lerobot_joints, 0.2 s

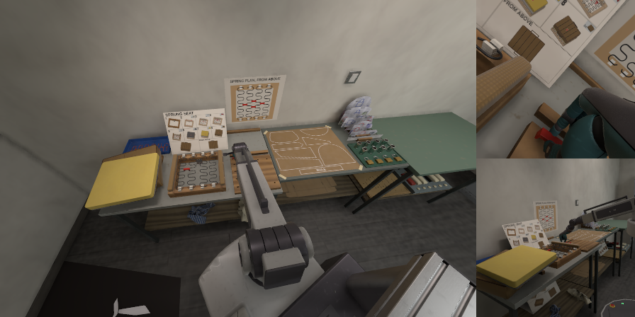R joints 22 73 81 -2 -36 3, 653 -232 838, 0 0 -100, 92 -40 0, 0, tips 15 38 121, 16 60 122, 6 34 82, -8 30 73, -16 31 64. Torso joints 706. Base. Camera 20 130 1683, 55 -34 -76, -52 -85 0
{"j1.pos": 22.1, "j2.pos": 72.5, "j3.pos": 81.5, "j4.pos": -1.6, "j5.pos": -35.7, "j6.pos": 2.6, "grip.pos": 0, "thumb_x.pos": 15.0, "thumb_y.pos": 38.4, "thumb_z.pos": 121.5, "index_x.pos": 16.1, "index_y.pos": 59.8, "index_z.pos": 121.7, "middle_x.pos": 6.1, "middle_y.pos": 34.0, "middle_z.pos": 81.7, "ring_x.pos": -8.0, "ring_y.pos": 29.7, "ring_z.pos": 73.0, "little_x.pos": -16.3, "little_y.pos": 30.7, "little_z.pos": 64.0, "t1.pos": 706.4, "forward.pos": 0.0, "left.pos": 0.0, "turn_left.pos": 0.0}

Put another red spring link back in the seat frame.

{"j1.pos": 22.0, "j2.pos": 73.6, "j3.pos": 77.8, "j4.pos": -1.7, "j5.pos": -36.7, "j6.pos": 2.7, "grip.pos": 0, "thumb_x.pos": 17.0, "thumb_y.pos": 55.6, "thumb_z.pos": 114.4, "index_x.pos": 18.9, "index_y.pos": 43.0, "index_z.pos": 116.0, "middle_x.pos": 7.1, "middle_y.pos": 33.0, "middle_z.pos": 77.7, "ring_x.pos": -8.0, "ring_y.pos": 28.7, "ring_z.pos": 69.0, "little_x.pos": -15.3, "little_y.pos": 29.7, "little_z.pos": 60.0, "t1.pos": 706.5, "forward.pos": 0.1, "left.pos": -0.3, "turn_left.pos": 0.0}
